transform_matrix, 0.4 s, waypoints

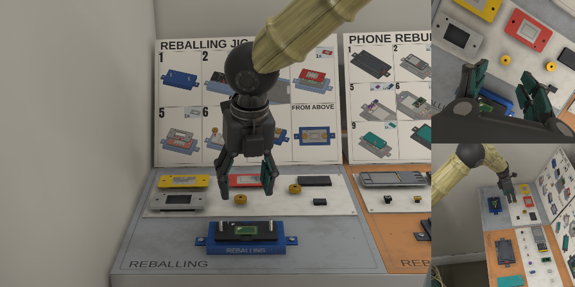R 770 77 61, 23 1 -97, -2 -100 -2, 68. Camera -69 269 487, 91 -15 -37, -18 -98 -4
matrix: 0.973 -0.025 0.232 0.770 -0.029 -0.999 0.014 0.077 0.231 -0.020 -0.973 0.061; gripper: 0.068

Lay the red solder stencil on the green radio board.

matrix: 0.591 -0.803 0.078 0.828 -0.798 -0.596 -0.092 0.059 0.120 -0.008 -0.993 0.053
